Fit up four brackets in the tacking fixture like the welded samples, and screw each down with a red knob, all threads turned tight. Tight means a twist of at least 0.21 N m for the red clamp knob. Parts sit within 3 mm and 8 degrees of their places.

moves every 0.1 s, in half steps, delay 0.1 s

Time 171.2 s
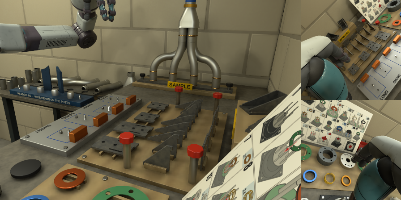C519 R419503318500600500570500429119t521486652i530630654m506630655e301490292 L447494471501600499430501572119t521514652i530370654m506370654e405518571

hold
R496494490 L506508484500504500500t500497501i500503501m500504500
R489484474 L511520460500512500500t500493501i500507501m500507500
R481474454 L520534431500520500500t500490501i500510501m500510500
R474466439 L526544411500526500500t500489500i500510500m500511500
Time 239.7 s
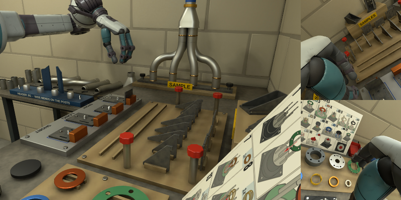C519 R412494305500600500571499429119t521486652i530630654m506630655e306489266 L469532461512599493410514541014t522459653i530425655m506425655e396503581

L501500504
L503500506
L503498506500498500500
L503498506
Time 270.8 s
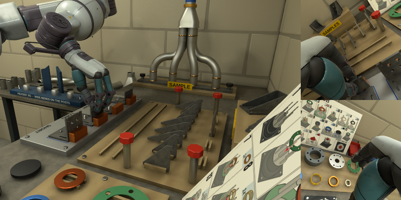C519 R412494305500600500570500429119t521486652i530630654m506630655e293483284 L459559402515599499408514537000t521453653i530434654m506433654e444478524

L499504498500500500500
L499502498497500502500
L500502500492500502500
L502502503489500505500
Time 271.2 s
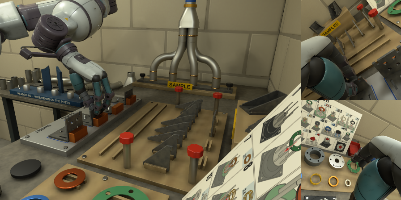C519 R412494305500600500570500429119t521486652i530630654m506630655e293483284 L459560401516599501408514538000t521453653i530434654m506433654e445477521

L502504508489500505500
L502506508490500503500
L501506506
hold
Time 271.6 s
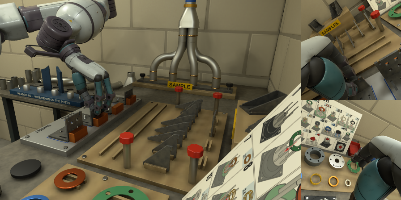C519 R412494305500600500570500429119t521486652i530630654m506630655e293483284 L459561402513599494408515537000t521452653i530434654m506433654e443483527

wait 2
Lt502482494i499513495m501505498
Lt501494498i500504498m500502499
Lt500501500i500499500m499500500
Lm500499500
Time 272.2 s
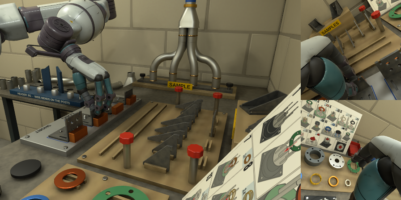C519 R412494305500600500570500429119t521486652i530630654m506630655e293483284 L459561402513599493408515536000t522453653i530434655m506433654e443483528

Lt500501500i500499500
Lm500499500
Lt500502500i500497500m500497500
Lt500506500i500492500m500493500
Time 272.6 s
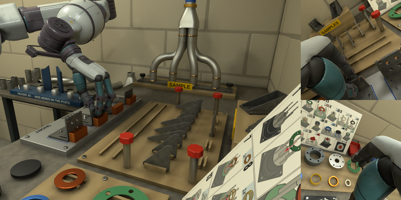C519 R412494305500600500570500429119t521486652i530630654m506630655e293483284 L459561402513599494408515536003t521455653i530432655m506431654e443483528

Lm500494500
Lt500503500
L502496499i500499500
L502472499t500499500
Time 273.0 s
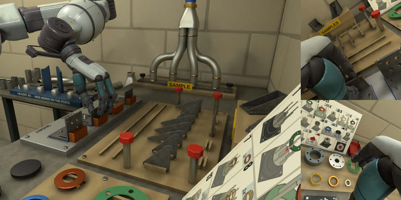C519 R412494305500600500570500429119t521486652i530630654m506630655e293483284 L459561402513599494408515536015t521460653i530425655m505425654e443483528

L508446498
L532436495
L564444489
L592466486
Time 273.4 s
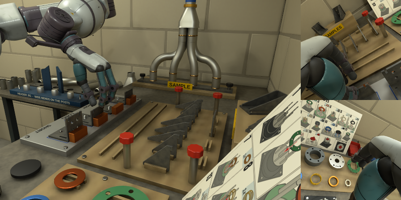C519 R412494305500600500570500429119t521486652i530630654m506630655e293483284 L462553402513599494408515536014t521460653i530425655m505425654e442481529

L609488483
L616500483499502498500
L616500483e510494478
L616500483e513494471
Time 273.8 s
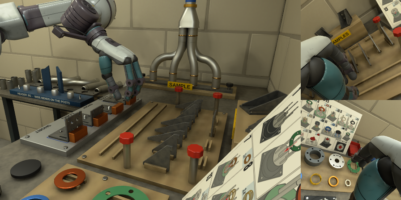C519 R412494305500600500570500429119t521486652i530630654m506630655e293483284 L482548399513599494408514537014t521459653i530425655m505425654e442479527

L615500482e515490463
L615502482e516490457
L615500482500500496500
L616500483500502496500
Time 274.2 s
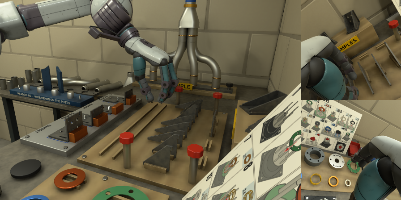C519 R412494305500600500570500429119t521486652i530630654m506630655e293483284 L506548395513599494408514537014t521459653i530425655m505425654e445476519

L614500484
L616500483
L611504482
L591528484
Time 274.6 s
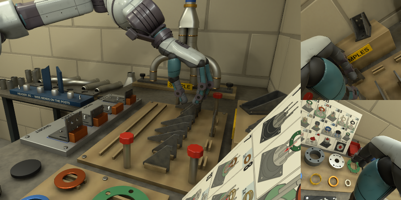C519 R412494305500600500570500429119t521486652i530630654m506630655e293483284 L529548392514599494409515538014t521459653i530425655m505425654e449474508

L566550490
L536558497
L512548500
L500528500
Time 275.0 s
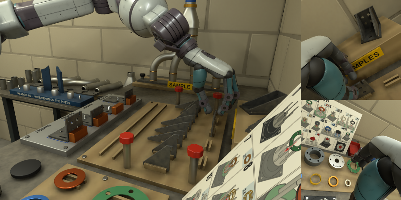C519 R412494305500600500570500429119t521486652i530630654m506630655e293483284 L544555390514599494409515538014t521459653i530425655m505425654e452476498

L497512499
hold
hold
Lt500499500i500502500m500501500
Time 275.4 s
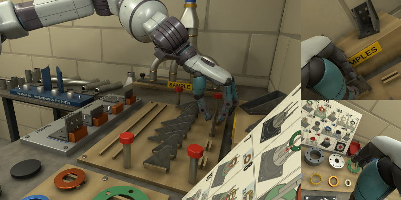C519 R412494305500600500570500429119t521486652i530630654m506630655e293483284 L544559390515599493409516538014t521459653i530425655m505425654e452477497

Lt500496500i500505500m500504500
L500500500502500499500t500496500
Lt500496500i500505500m500504500
Lt500496500i500505500m500504500
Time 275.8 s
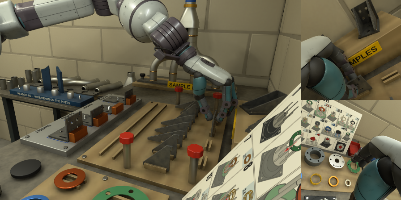C519 R412494305500600500570500429119t521486652i530630654m506630655e293483284 L544559390515599494409516538007t521456653i530429655m505428654e452477497

Lt500496500i500505500m500504500
Lt500498500i500505499m500504500
Lt500501500i499500499m500505500
Lt501491497i499506498m501502499
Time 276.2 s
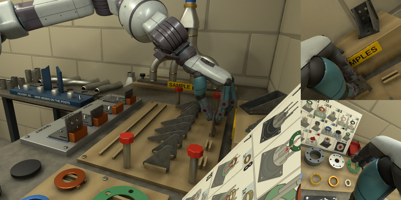C519 R412494305500600500570500429119t521486652i530630654m506630655e293483284 L544559390515599494409516538001t521455654i530433655m505432655e452477497

L500498500t502481493i499512495m501503497
L500486500t503474490i499516494m501505497
L500470500m500506497
L500458500
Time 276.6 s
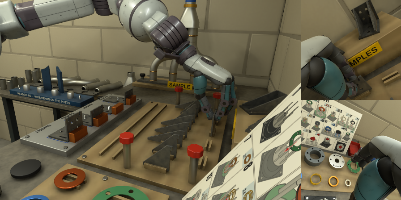C519 R412494305500600500570500429119t521486652i530630654m506630655e293483284 L544557390515599494409516538000t521452653i529434655m506432654e452477497

L500456500t503477491i500516493
L500470500
hold
hold
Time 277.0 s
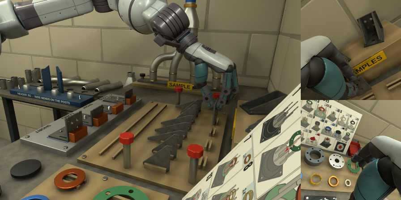C519 R412494305500600500570500429119t521486652i530630654m506630655e293483284 L544550390515599494409516538000t521452653i530434654m506432654e451474498

hold
L489478505
L472458512
L443458525e484498559
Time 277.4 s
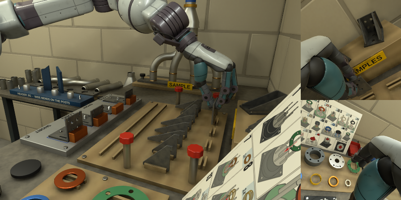C519 R413494305500600500570500429119t521486652i530630654m506630655e293483284 L543548390515599494409516538000t521452653i530435654m506432654e451473499

L417478541499498503500
L404492549
L402496550499498503500
L400498547
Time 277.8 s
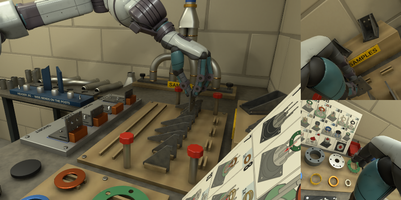C519 R412494305500600500570500429119t521486652i530630654m506630655e293483284 L524543400515599493409517537000t521452653i530435654m506432654e445476518

L400498547502498503500
L400498547502498503500
L401496549500498504500
L401498549500498504500
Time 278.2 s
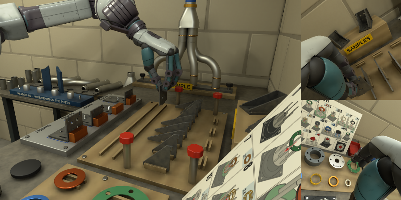C519 R412494305500600500570500429119t521486652i530630654m506630655e293483284 L506543408515599493408516536000t521452653i530435654m506432654e441481530

L401498549
L401498549502498503500
L401498549
L401502546500498504500i499515494m501507496
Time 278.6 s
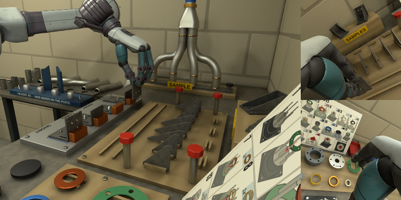C519 R412494305500600500570500429119t521486652i530630654m506630655e293483284 L486542418514599493407515534000t521452653i530435654m506432654e435494544

L408510544
L430536535
L455562523
L484566508
